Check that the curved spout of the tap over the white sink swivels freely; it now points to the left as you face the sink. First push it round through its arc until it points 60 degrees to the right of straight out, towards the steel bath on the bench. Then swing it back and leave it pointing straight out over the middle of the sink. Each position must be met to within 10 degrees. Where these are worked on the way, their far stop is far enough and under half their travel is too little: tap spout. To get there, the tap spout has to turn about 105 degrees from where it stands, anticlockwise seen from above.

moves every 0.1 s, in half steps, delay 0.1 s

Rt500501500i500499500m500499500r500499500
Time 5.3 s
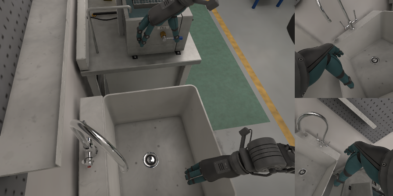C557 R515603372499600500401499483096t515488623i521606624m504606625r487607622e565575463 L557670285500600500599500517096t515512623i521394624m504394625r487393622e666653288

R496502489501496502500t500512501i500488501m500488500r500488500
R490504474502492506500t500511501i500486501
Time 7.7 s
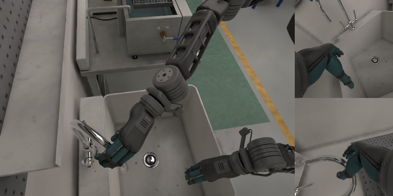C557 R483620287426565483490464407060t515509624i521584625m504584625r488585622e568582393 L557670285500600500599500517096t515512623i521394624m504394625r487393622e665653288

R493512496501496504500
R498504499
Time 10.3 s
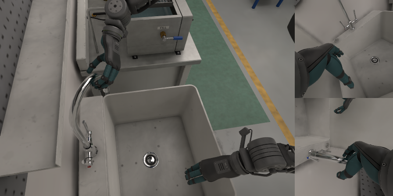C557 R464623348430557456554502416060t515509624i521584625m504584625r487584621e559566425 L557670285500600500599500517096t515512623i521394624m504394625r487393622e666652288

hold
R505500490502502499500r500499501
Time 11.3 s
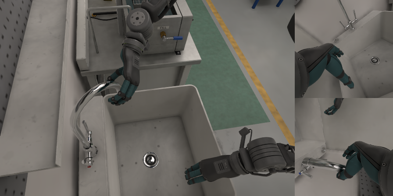C557 R481623332430560462543495410062t515508624i521584625m504584625r487584622e560556429 L557670285500600500599500517096t515512623i521394624m504394625r487393622e666652288

R542496424491516492500
R530498428491518492500t500503500
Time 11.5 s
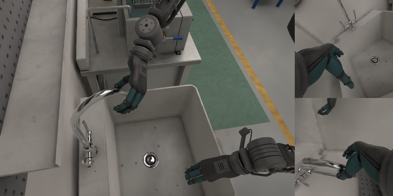C557 R486622324430562465538491408062t515508624i521584625m504584625r487584622e560555427 L557670285500600500599500517096t515512623i521394624m504394625r487393622e666652288

R521498433491516492500
R511496448493512496500
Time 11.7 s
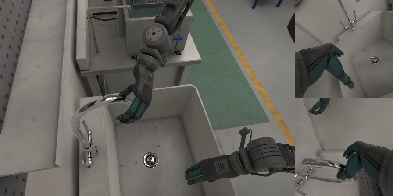C557 R490622315429563468530486406061t515509624i521584625m504584625r487584622e560558422 L557670285500600500599500517096t515512623i521394624m504394625r487393622e666652288

R506498465495508497500
R502498485498504499500
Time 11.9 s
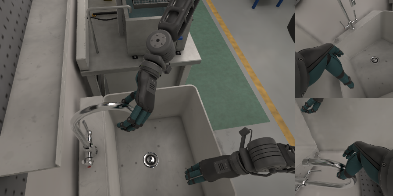C557 R490622312429563469527484405060t515510624i521584625m504584625r487584622e560559420 L557670285500600500599500517096t515512623i521394624m504394625r487393622e666652288

hold
R500500500
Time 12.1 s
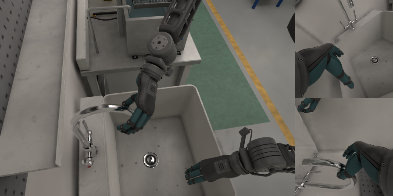C557 R490621310429563470526483405060t515510624i521584625m504584625r487584622e560560419 L557670285500600500599500517096t515512623i521394624m504394625r487393622e666652288

Rt500501501
R502500501t500495501i500505500m500505500r500506500
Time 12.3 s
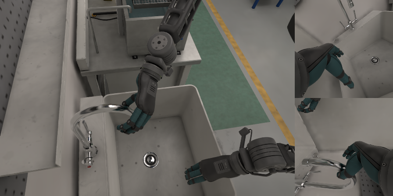C557 R490622310429563469526483405060t515510624i521584625m504584625r487584622e560560419 L557670285500600500599500517096t515512623i521394624m504394625r487393622e666652288

R507492510498498501500t500481499i500517500m500517500r500516499
R515480523t500475497i500520499m500521500r500517500
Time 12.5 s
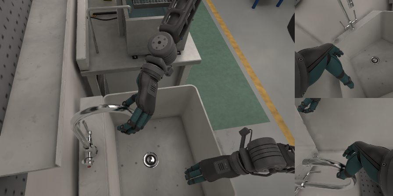C557 R491621311429563469527483405073t515504625i521591626m504591625r487591622e560560421 L557670284500600500599500517096t515512623i521394624m504394625r487393622e666652288

R529466539495494497500t500483498
R539452551494492495500t500494499r500508500
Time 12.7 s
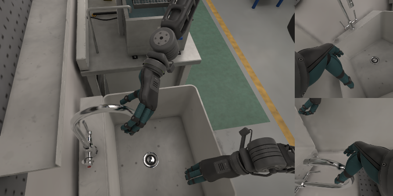C557 R493619313429563468527482405096t515489623i521603625m504603626r487601622e560559423 L557670285500600500599500517096t515512623i521394624m504394625r487393622e666652288

R542444556494492495500
R542446554494492495500
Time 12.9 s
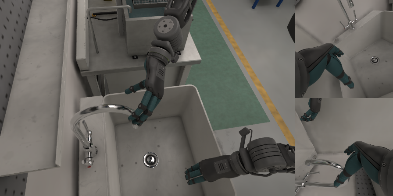C557 R498613319431563464530479407096t515487623i521605624m504606625r487605622e560556431 L557670285500600500599500517096t515512623i521394624m504394625r487393622e666652288

R532458543495494497500
R521470529497496497500
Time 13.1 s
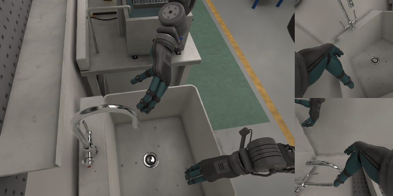C557 R502608325433563461532477408096t515488623i521605624m504606625r487606622e562551439 L557670285500600500599500517096t515512623i521394624m504394625r487393622e666652288

R512484513499496498500
hold
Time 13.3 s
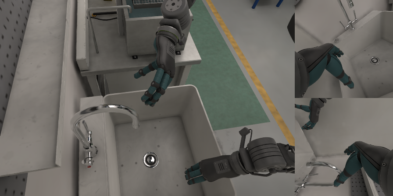C557 R504605327434563459533476409096t515488623i521605624m504606625r487606622e563549444 L557670285500600500599500517096t515512623i521394624m504394625r487393622e666652288

hold
hold
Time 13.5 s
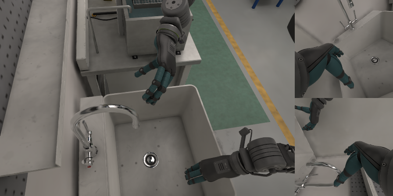C557 R504605327434563459534476409096t515488623i521605624m504606625r487606622e563548444 L557670285500600500599500517096t515512623i521394624m504394625r487393622e666652288

hold
hold
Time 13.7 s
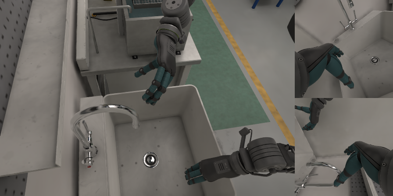C557 R504605327434563459534476409096t515488623i521605624m504606625r487606622e563547444 L557670285500600500599500517096t515512623i521394624m504394625r487393622e666652288

hold
hold
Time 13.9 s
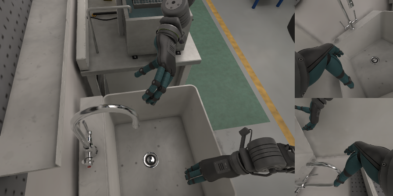C557 R504605327434564459534476409096t515488623i521605624m504606625r487606622e563547444 L557670285500600500599500517096t515512623i521394624m504394625r487393622e666652288

hold
hold
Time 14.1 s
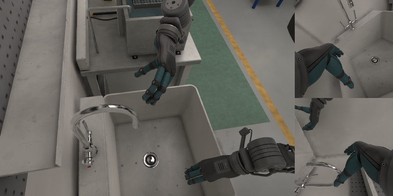C557 R504605327434564459534476409096t515488623i521605624m504606625r487606622e563547444 L557670285500600500599500517096t515512623i521394624m504394625r487393622e666652288

done
